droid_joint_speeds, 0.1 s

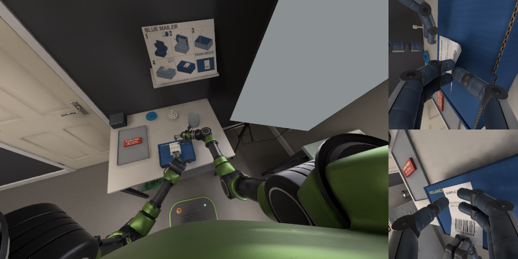R joints -8 9 71 84 -65 83, 560 24 132, 19 61 -77, -21 -74 -64, 12, tips 0 -15 145, 12 14 147, -12 14 147. L joints -38 -12 100 -12 -75 43, 464 46 117, 84 5 -54, -54 -3 -84, 0, tips 0 6 144, 12 -6 146, -12 -7 146. Torso joints 801. Base. Camera 102 -13 973, 53 -10 -84, -18 -98 0

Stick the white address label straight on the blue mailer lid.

[-0.11, 0.10, -0.34, 0.16, 0.12, -0.27, 0.90, 0.000, 0.000, 0.000, 0.000, 0.000, 0.000, 0.000, 0.000, 0.000, 0.00, 0.00, 0.00, 0.00, 0.00, 0.00, 1.00, 0.000, 0.000, 0.000, 0.000, 0.000, 0.000, 0.000, 0.000, 0.000, 0.000, 0.000, 0.000, 0.00]
